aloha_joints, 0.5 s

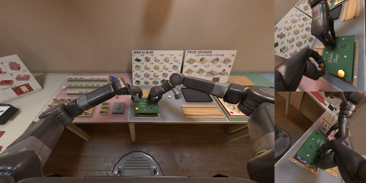R joints 79 43 -94 92 110 -52 -53, 455 -117 75, 0 0 -100, 0 100 0, 9, tips 15 35 124, 24 58 125, 6 59 125, -10 40 66, -22 39 59. L joints 56 26 -66 101 47 -67 21, 474 4 77, 0 0 -100, -71 71 0, 25, tips 15 -27 124, 24 -67 125, 6 -67 125, -10 -40 66, -22 -40 59. Torso joints 314. Base. Head 0 47. Camera 84 0 603, 66 0 -75, 0 -100 0
[0.973, 0.457, -1.149, 1.761, 0.816, -1.162, 0.368, 0.26, 0.015, -0.027, 0.124, 0.024, -0.067, 0.125, 0.006, -0.067, 0.125, -0.010, -0.040, 0.066, -0.022, -0.040, 0.059, 1.383, 0.758, -1.645, 1.606, 1.915, -0.900, -0.929, 0.09, 0.015, 0.035, 0.124, 0.024, 0.058, 0.125, 0.006, 0.059, 0.125, -0.010, 0.040, 0.066, -0.022, 0.039, 0.059, 0.314, 0.000, 0.000, 0.000, 0.002, 0.820]

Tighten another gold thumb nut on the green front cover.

[0.974, 0.456, -1.149, 1.760, 0.817, -1.163, 0.368, 0.13, 0.015, -0.037, 0.122, 0.023, -0.058, 0.124, 0.006, -0.059, 0.124, -0.010, -0.040, 0.066, -0.021, -0.040, 0.060, 1.375, 0.757, -1.648, 1.601, 1.913, -0.897, -0.935, 0.08, 0.016, 0.036, 0.124, 0.024, 0.058, 0.125, 0.006, 0.059, 0.125, -0.010, 0.040, 0.066, -0.021, 0.039, 0.059, 0.313, 0.000, 0.000, 0.000, 0.001, 0.819]
